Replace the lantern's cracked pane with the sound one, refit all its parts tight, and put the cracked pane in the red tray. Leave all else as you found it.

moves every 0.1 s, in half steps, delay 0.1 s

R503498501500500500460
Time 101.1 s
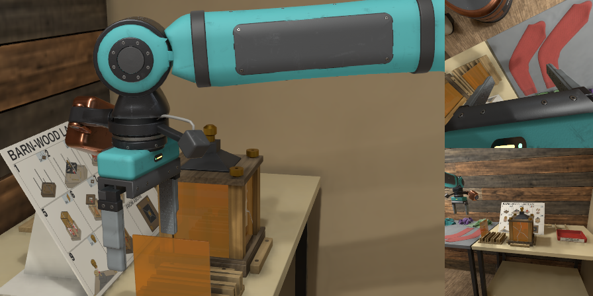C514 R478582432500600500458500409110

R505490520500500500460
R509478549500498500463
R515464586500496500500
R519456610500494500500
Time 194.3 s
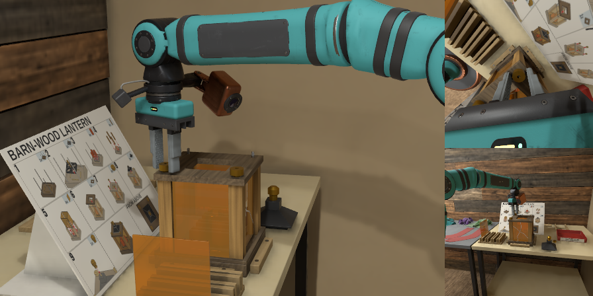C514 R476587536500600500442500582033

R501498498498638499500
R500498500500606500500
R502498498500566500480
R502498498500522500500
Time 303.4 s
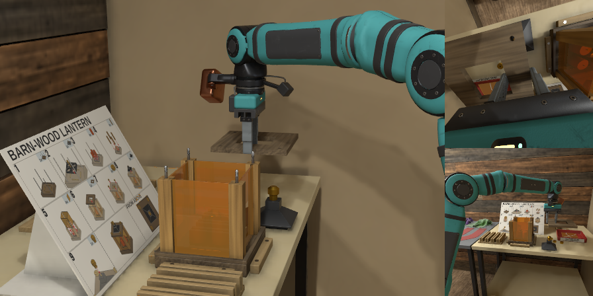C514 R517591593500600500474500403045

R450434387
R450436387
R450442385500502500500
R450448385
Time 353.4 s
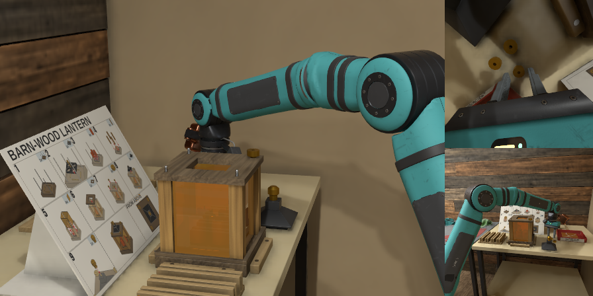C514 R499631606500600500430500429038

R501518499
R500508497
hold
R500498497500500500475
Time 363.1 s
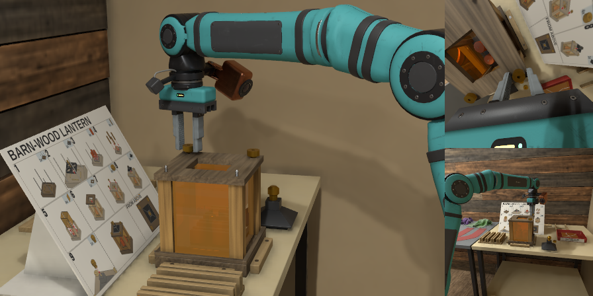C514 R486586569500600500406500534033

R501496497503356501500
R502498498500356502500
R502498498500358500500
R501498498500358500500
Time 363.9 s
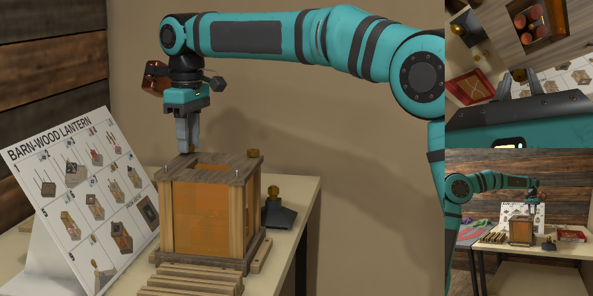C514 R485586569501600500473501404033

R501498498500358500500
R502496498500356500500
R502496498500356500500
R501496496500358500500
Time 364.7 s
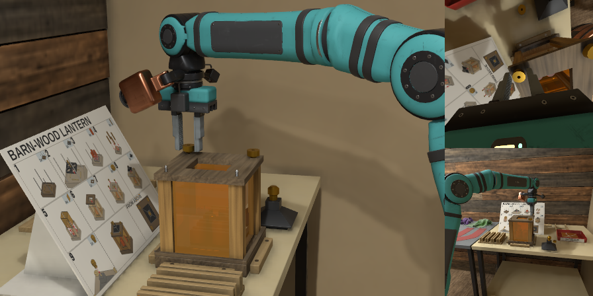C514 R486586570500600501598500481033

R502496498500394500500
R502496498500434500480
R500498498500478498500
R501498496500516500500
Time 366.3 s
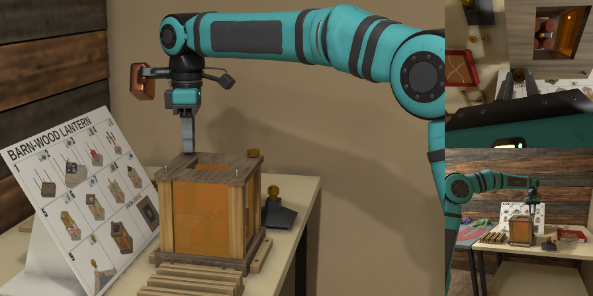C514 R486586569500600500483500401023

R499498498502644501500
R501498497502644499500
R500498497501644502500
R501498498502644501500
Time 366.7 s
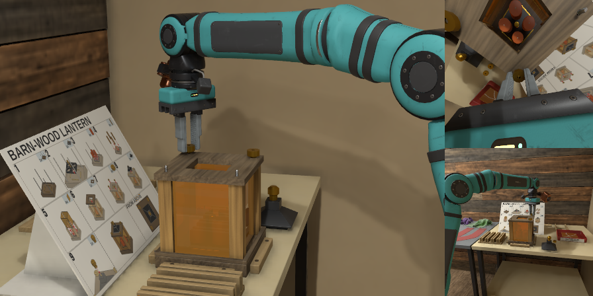C514 R486586569500600500411500455023

R501498498502644501500
R501498498500644500500
R500498498500644500500
R502498498500644500500
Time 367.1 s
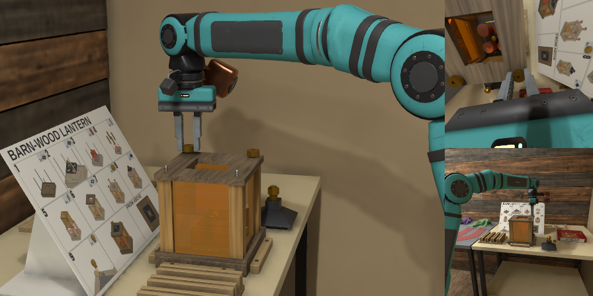C514 R486586569500600500403500525023

R502498499500644500500
R502498499500644500500
R501498499500644500500
R501498498500644500500
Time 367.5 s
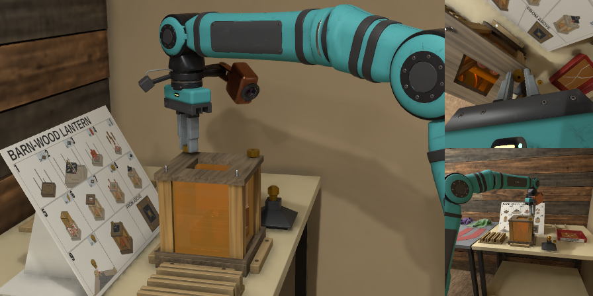C514 R485586569500600500463500593023

R501498498500644500500
R502498498500636500500
R502498498500598500500
hold
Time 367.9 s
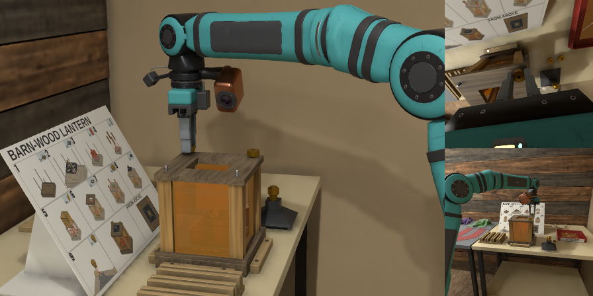C514 R485586569500600500538500593023

hold
hold
hold
hold
R501498497501494502510
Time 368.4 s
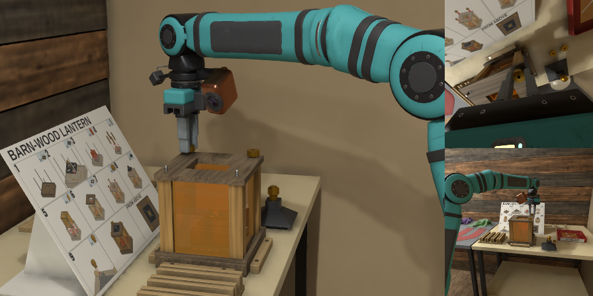C514 R485586569500600500545500589023

R501498497501480502500
R501498497500442500500
R501498497502402499500
R501498497502374499500
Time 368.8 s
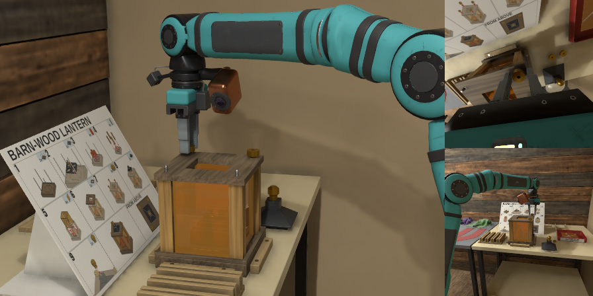C514 R486587570500600500520500598033

R502496498502362500500
R502496496500358498500
R501496496500356498500
R502498496501356498500
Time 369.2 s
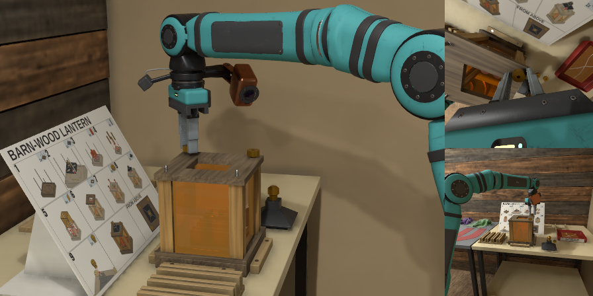C514 R486587569500600500443500582033

R501496498502358501500
R501496499501358501500
R501496497500358500500
R501498497502358499500
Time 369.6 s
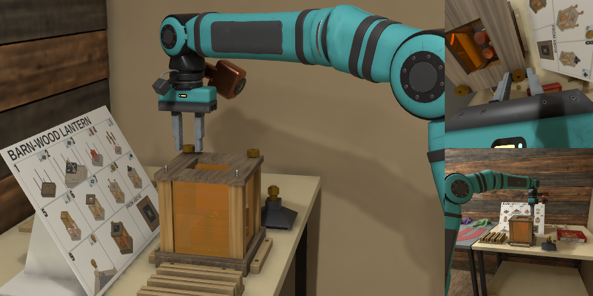C514 R486586570500600500403500524033

R501498496502358500500
R500498496502358500500
R501496496500356500500
R501496498500356500500
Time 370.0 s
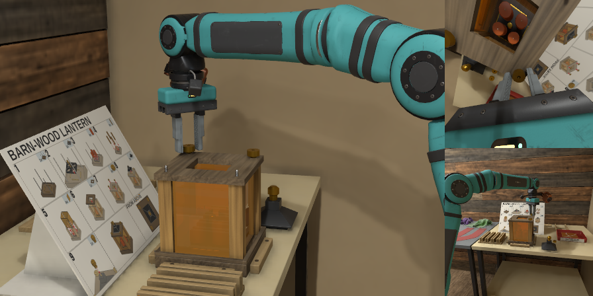C514 R485587569500600501422501437033

R501496498500356500500
R502498499500358500500
R501498497500358500500
R501498498500358500500
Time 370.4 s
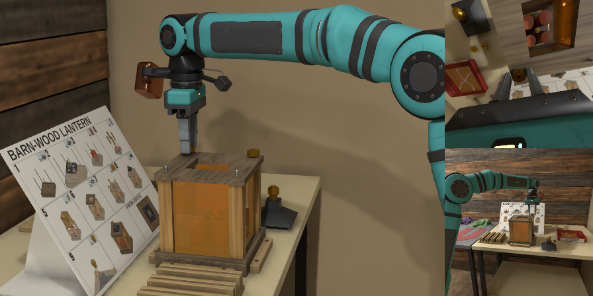C514 R486587569500600501483501401033

R502496498500358500500
R503496496500358500500
R501496496500358500500
R499498497498356499500
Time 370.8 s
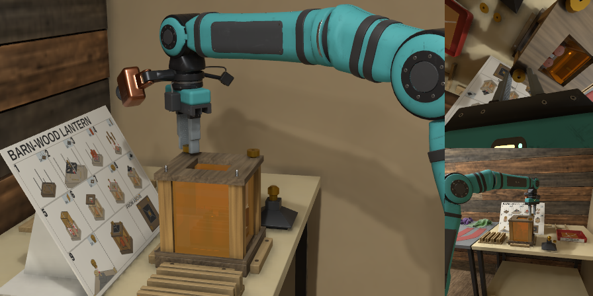C514 R486587569500600501568501427033

R500498497499356499500
R501498497499356498500
R501496497500364500500
R502496498500394500500
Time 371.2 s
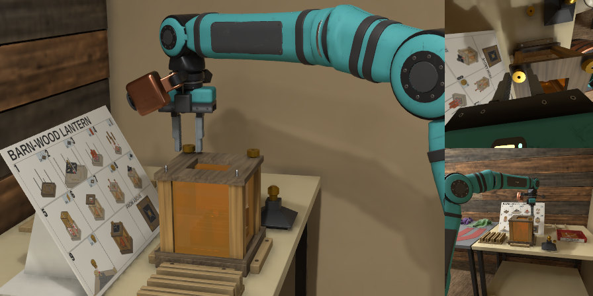C514 R486587569500600500600500501033

R502496498500434500480
R500498498500478498500
R501498498501516498500
R501498498500564500500
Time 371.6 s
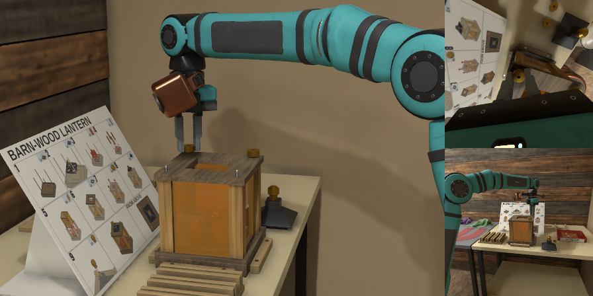C514 R486587569500600500597500526023

R501498498500604500500
R500498498500630500500
R502498498500640500500
R502498498500642502500
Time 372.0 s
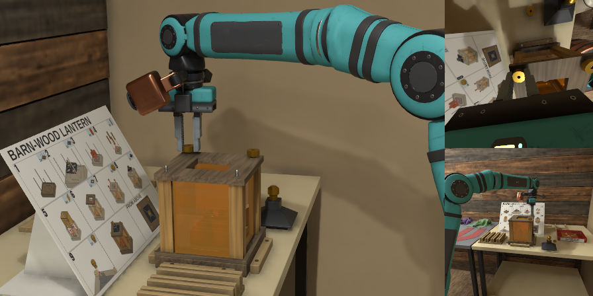C514 R486587569500600500592500462023

R501498497501644502500
R501498497501644502500
R500498497501644501500
R501498498502644501500
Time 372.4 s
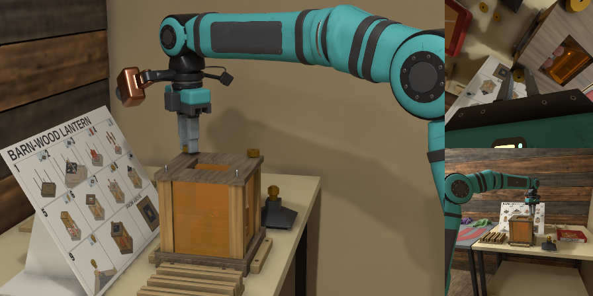C514 R486587569500600500534500406023

R501498498502644501500
R500498498502644502500
R500498498502644502500
R501498498502644501500
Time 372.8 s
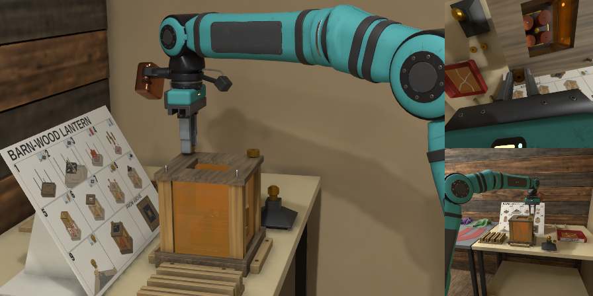C514 R486587569500600500454500411023

R501498497501644502500
R502498499500644500500
R501498498500644500500
R501498498500644500500
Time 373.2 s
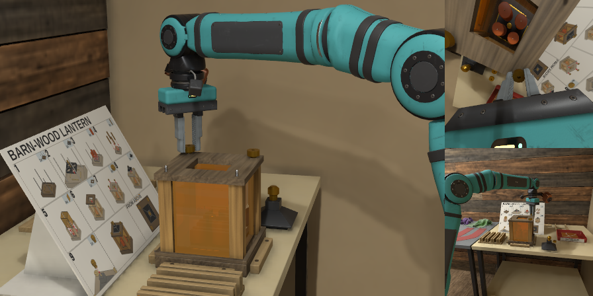C514 R486587569500600500407500464023

R500498498500644500500
R500498498500644500500
R502498498500644500500
R501498497500644500500
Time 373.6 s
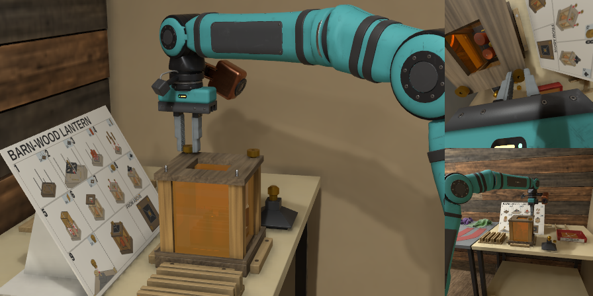C514 R486587569500600500416500554023

R502498499500644500500
R501498499501644501500
R501498498502644501500
R501498498501644503500
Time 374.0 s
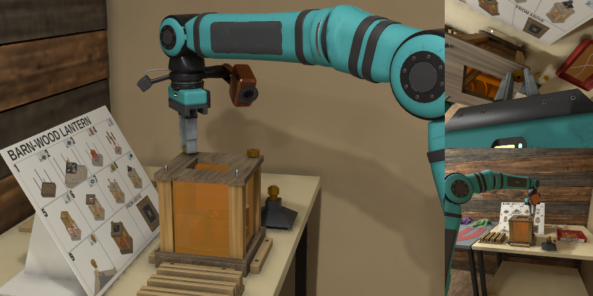C514 R486587569500600500483500599023

R500498498500636502500
R502498498500596502500
R501498498500552502500
hold
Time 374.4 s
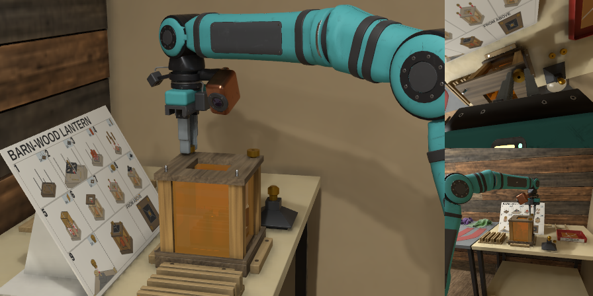C514 R486587569500600500543500590023

hold
hold
hold
R501498497500494500510
R501498497500480500500
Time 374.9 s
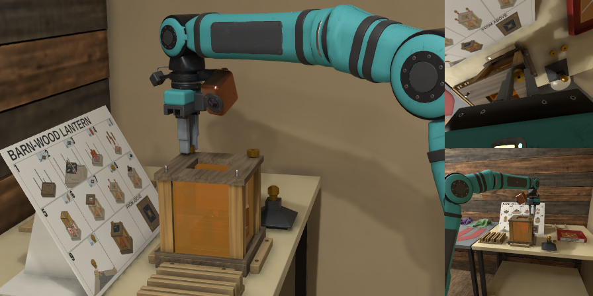C514 R486587569500600500544500590031

R501498497500442500500
R501496497500402500500
R501496497500374500500
R502496498502362500500
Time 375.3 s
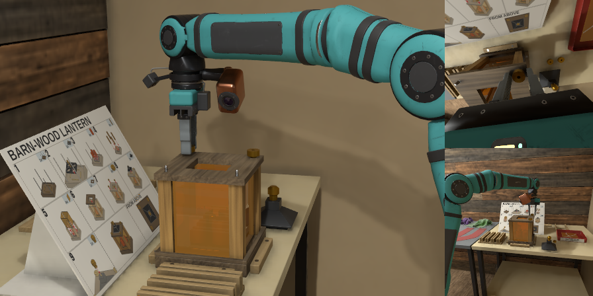C514 R486587569500600500501500600033

R502498498502358500500
R501498496502356500500
R502498496500356500500
R499496497501356498500
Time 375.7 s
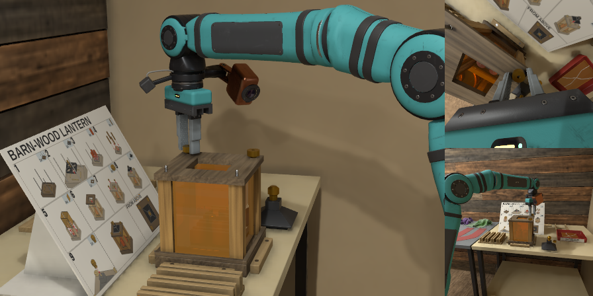C514 R486587569500600500435500576033

R500496497501358499500
R501496497502358499500
R501496497500358500500
R502498498500358502500
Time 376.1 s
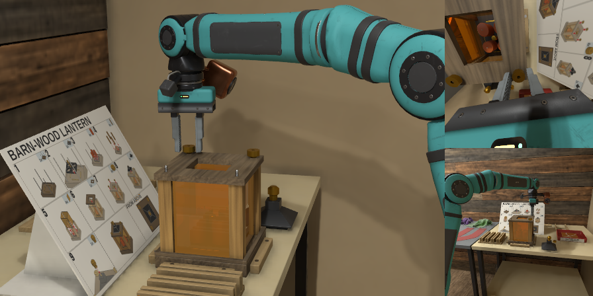C514 R486587569501600500400501494033

R502498498500358502500
R501498496502358501500
R502496496502356501500
R500496497500356500500
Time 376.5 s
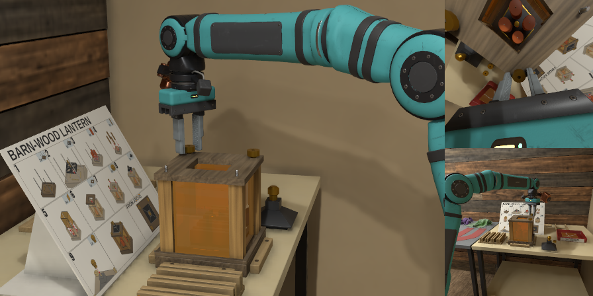C514 R486587569500600501437501423033

R502496499500356500500
R501498497500358500500
R501498498500358500500
R502496496500358500500
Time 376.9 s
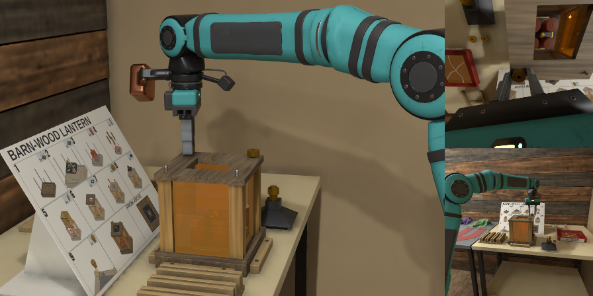C514 R486587569500600501514501401033

R500496498500358500500
R501496498500358500500
R501498498498356499500
R501498499499356499500
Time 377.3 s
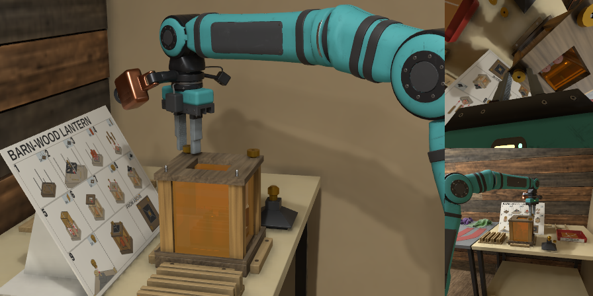C514 R486587569500600501576501435033

R501498497499356498500
R501496497500364500500
R501496496500394500500
R502496496500434500480
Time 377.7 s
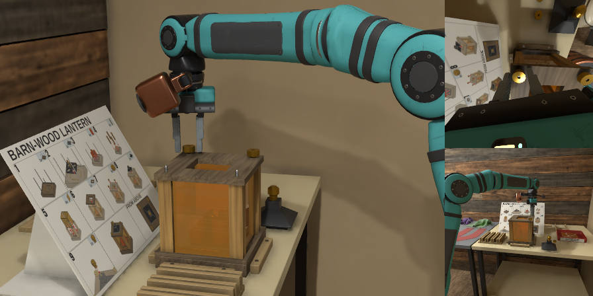C514 R486587569500600500599500517033

R500498498500478500500
R501498498500516500500
R501498498500564500500
R501498498500604500500
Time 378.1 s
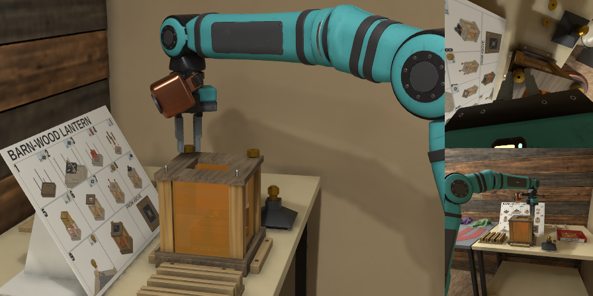C514 R486587569500600500599500517023

R500498498500630500500
R500498498500640500500
R502498498500642500500
R501498497500644500500
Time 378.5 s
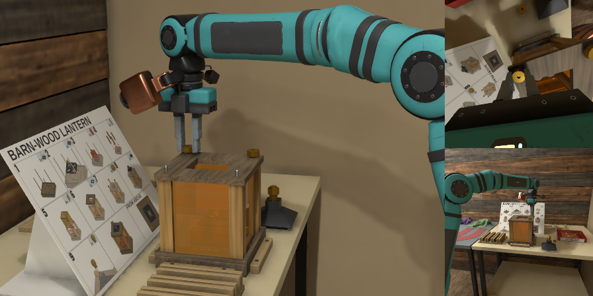C514 R486587569500600500583500444023

R501498497500644500500
R501498499500644500500
R501498498500644500500
R501498498499644502500
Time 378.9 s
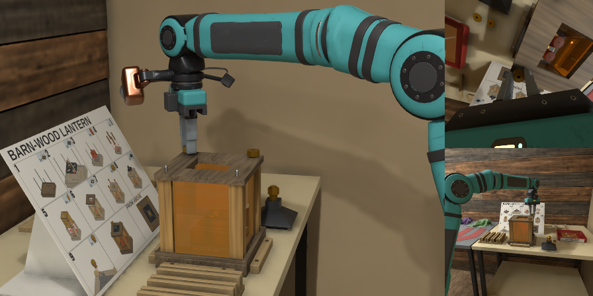C514 R486587569500600500524500403023

R500498498500644502500
R502498498500644502500
R501498498500644500500
R501498497500644500500
